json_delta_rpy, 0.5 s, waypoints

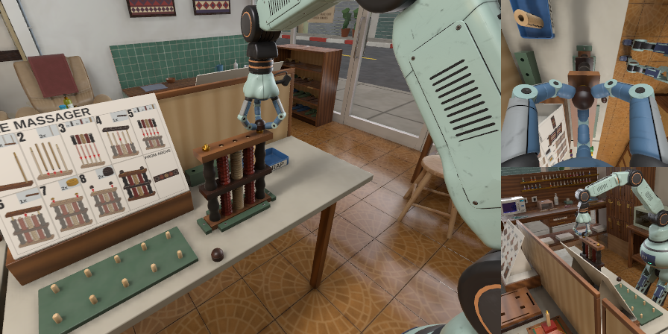R 546 -85 1080, 1 1 -100, -87 49 0, 26, tips 0 -23 131, 18 8 131, -18 8 132. Base. Camera 31 322 1360, 69 -50 -53, -59 -80 -2

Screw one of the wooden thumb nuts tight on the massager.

{"arm": {"position": {"x": 0.9, "y": 1.9, "z": -2.0}, "rotation": {"roll": 0.2, "pitch": 0.7, "yaw": -65.2}, "grip": 0.08, "thumb": {"thumb_x": 0.0, "thumb_y": 7.5, "thumb_z": -4.0}, "index": {"index_x": -6.3, "index_y": -2.7, "index_z": -2.9}, "middle": {"middle_x": 7.8, "middle_y": -6.9, "middle_z": -5.2}}, "base": {"forward": -0.1, "left": 0.0, "turn_left": 0.0}}
